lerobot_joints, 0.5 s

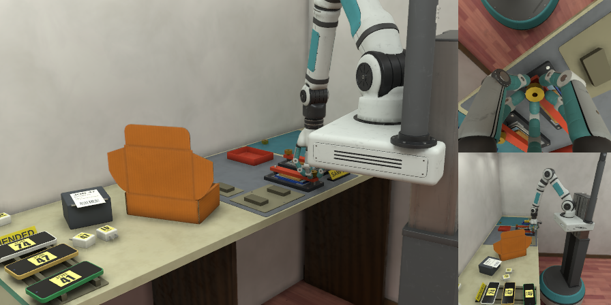R joints 38 34 131 1 15 -28, 353 -230 54, 0 0 -100, 98 -20 0, 35, tips 0 -25 146, 24 -8 146, 15 21 147, -15 20 147, -24 -8 146. Torso joints 769. Base. Camera -323 1235 600, 54 -79 -28, -83 -56 -3
{"j1.pos": 38.4, "j2.pos": 33.7, "j3.pos": 131.2, "j4.pos": 0.9, "j5.pos": 15.1, "j6.pos": -27.9, "grip.pos": 22, "thumb_x.pos": 0.0, "thumb_y.pos": -25.0, "thumb_z.pos": 146.3, "index_x.pos": 23.8, "index_y.pos": -7.5, "index_z.pos": 146.5, "middle_x.pos": 14.9, "middle_y.pos": 20.6, "middle_z.pos": 146.9, "ring_x.pos": -15.1, "ring_y.pos": 20.5, "ring_z.pos": 147.1, "little_x.pos": -23.9, "little_y.pos": -7.5, "little_z.pos": 146.2, "t1.pos": 769.0, "forward.pos": 0.0, "left.pos": 0.0, "turn_left.pos": 0.0}

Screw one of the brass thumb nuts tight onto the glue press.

{"j1.pos": 38.3, "j2.pos": 33.8, "j3.pos": 130.9, "j4.pos": 0.6, "j5.pos": 15.4, "j6.pos": -86.9, "grip.pos": 22, "thumb_x.pos": 0.0, "thumb_y.pos": -25.3, "thumb_z.pos": 145.7, "index_x.pos": 23.7, "index_y.pos": -7.4, "index_z.pos": 146.5, "middle_x.pos": 15.0, "middle_y.pos": 20.6, "middle_z.pos": 147.0, "ring_x.pos": -15.0, "ring_y.pos": 20.4, "ring_z.pos": 147.2, "little_x.pos": -24.2, "little_y.pos": -8.1, "little_z.pos": 146.1, "t1.pos": 769.0, "forward.pos": 0.2, "left.pos": 0.0, "turn_left.pos": 0.0}
